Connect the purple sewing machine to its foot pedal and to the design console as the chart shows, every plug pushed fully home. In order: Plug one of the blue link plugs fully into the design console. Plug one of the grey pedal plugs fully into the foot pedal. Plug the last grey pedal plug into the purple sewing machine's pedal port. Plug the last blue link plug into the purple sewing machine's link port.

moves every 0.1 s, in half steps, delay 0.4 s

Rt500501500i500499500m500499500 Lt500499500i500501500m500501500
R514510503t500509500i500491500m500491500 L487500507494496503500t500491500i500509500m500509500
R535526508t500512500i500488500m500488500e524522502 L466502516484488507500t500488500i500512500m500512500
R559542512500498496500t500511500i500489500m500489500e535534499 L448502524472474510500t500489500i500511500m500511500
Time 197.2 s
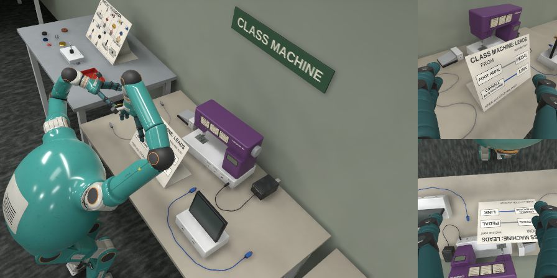C544 R460747506500600501440500580126t500425646i512574647m488574647e494726451 L428775586591541498499496400126t500575645i512426647m488426647e343813616

R577552513502498488500t500508499i500490499m500490499 L435502531459460512500t500492500i500511500m500511500
R590554506506496481500t500507500i500489500m500489500 L433504534453452511500t500493500i500511500m500511500
R597552494506494476500t500506500i500489500m500489500 L435504535451446510500t500494500i500511500m500511500e456480485
R604548482506494472500t500506500i500488500m500488500 L438506534451440505500t500494500i500511500m500511500e438476475
R606542474507494470500t500507500i500489500m500489500 L445506534453438502500t500494500i500511500m500511500e432474470
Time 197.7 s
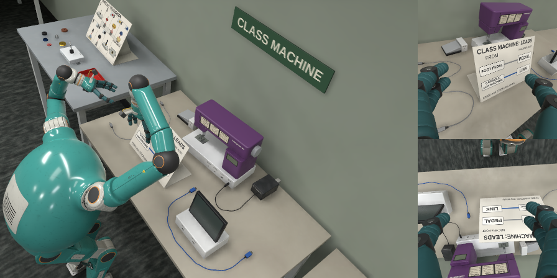C544 R470753508503600501439501579107t500437646i512561647m488561647e498730451 L420776590589546503514481403108t500563646i512438647m488438647e341813615

R607540468507494467500t500508500i500489500m500489500 L449506534454436497500t500493500i500511500m500511500e436472467
R607540468507494467500t500508500i500488500m500488500 L451508535455436496500t500492500i500511500m500511500e437476465
R607540472508494465500t500508500i500488500m500488500 L454508534456436492500t500491500i500512500m500512500e441474463
R605540476509494464500t500509500i500488500m500488500 L458506534458436489500t500491500i500512500m500512500e449474465
R605544476510492462500t500509500i500494500m500494500 L458508534462434486500t500491500i500512500m500512500e453476465
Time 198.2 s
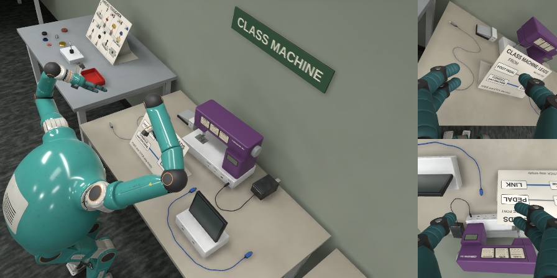C544 R498766505526596508437511577080t500447646i512544647m488544647e507741439 L403778600579556525558445440082t500554646i512455647m488455647e327809609

R607548476509492464500t500510500i500495500m500495500 L459508537463434484500t500491500i500506500m500506500e453470461
R604548473509494466500t500512500i500496500m500496500 L460506535464432482500t500489500i500506500m500506500e453466461
R602548467509496471500t500512500 L463504534467432482500t500488500e462460465
R597546464508496477500t500507499i500493499m500493499 L462504536469432481500t500495500i500502500m500502500e468458467
R586540465505496482500i500499500m500499500 L464502537472430480500t500493498i500507498m500507498e472452468
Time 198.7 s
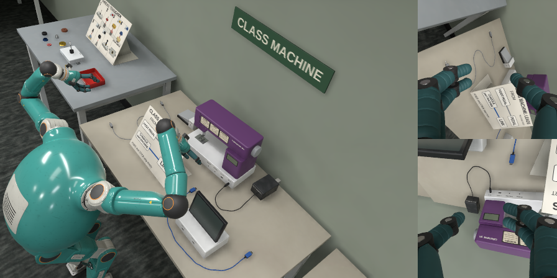C544 R527778498555582517438526574053t500460646i512530647m488530647e510753421 L391780610563563546568427507052t500541646i512471647m488471647e312803600

R568532471503498486500t500502500 L462502536475430479500t500495500i500501500m500501500e477454471
R554526477503498490500 L462500536478430479500t500493498i500505499m500505499e480448471
R535518487i500501500m500501500 L461500538481428476500t500489497i500507498m500507498e486454476
R515506494 L460498535486426476500t500499500i500498500m500498500e489450478
L457496536490426476500e494456483
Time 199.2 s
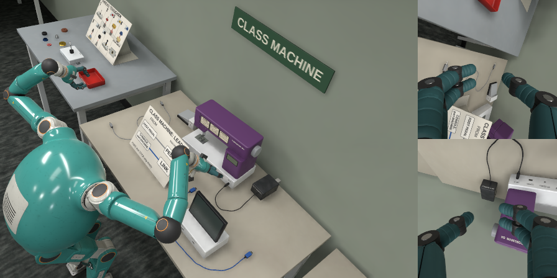C544 R553789489571567524442535574036t500472645i512525647m488525647e505764404 L380781620540570560532429563034t500528645i512478646m488478646e302792590

L455494537496426475500t500505502e503468495
L453492536500432475500e503482499
L452490533504440477500e500486496
L452492529506450481500
L456492526507462483500
